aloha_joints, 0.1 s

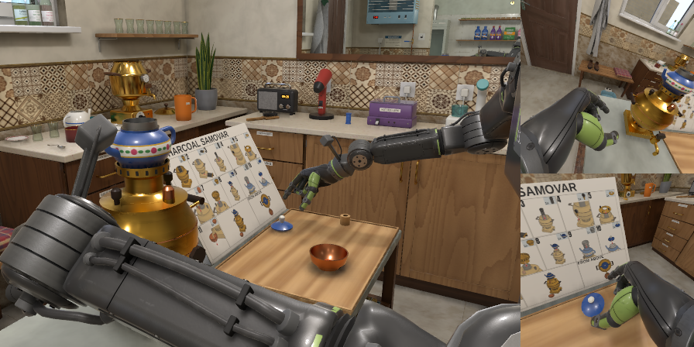R joints 10 60 -22 80 48 -26 72, 542 -485 845, 46 44 -77, 69 -73 0, 55, tips 15 -1 124, 15 95 126, 6 43 74, -10 40 66, -22 39 60. L joints 44 56 -35 79 105 -49 20, 592 295 1035, 7 -81 -58, -100 -9 0, 24, tips 15 -20 124, 15 -74 125, 7 -44 74, -10 -40 66, -22 -39 59. Torso joints 461. Base. Camera 250 688 1279, 30 -91 -28, -95 -32 0
[0.771, 0.984, -0.606, 1.371, 1.832, -0.847, 0.344, 0.25, 0.015, -0.020, 0.124, 0.015, -0.074, 0.125, 0.007, -0.044, 0.074, -0.010, -0.040, 0.066, -0.022, -0.039, 0.059, 0.182, 1.054, -0.381, 1.390, 0.835, -0.445, 1.256, 0.57, 0.015, -0.001, 0.124, 0.015, 0.095, 0.126, 0.006, 0.043, 0.074, -0.010, 0.040, 0.066, -0.022, 0.039, 0.060, 0.461, 0.000, 0.000, 0.000]

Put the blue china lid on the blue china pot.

[0.771, 0.984, -0.606, 1.371, 1.832, -0.848, 0.344, 0.25, 0.015, -0.020, 0.124, 0.015, -0.074, 0.125, 0.007, -0.044, 0.074, -0.010, -0.040, 0.066, -0.022, -0.039, 0.059, 0.184, 1.048, -0.381, 1.387, 0.828, -0.446, 1.256, 0.54, 0.015, 0.004, 0.124, 0.015, 0.091, 0.126, 0.006, 0.043, 0.074, -0.010, 0.040, 0.065, -0.021, 0.040, 0.059, 0.461, 0.000, 0.000, 0.000]
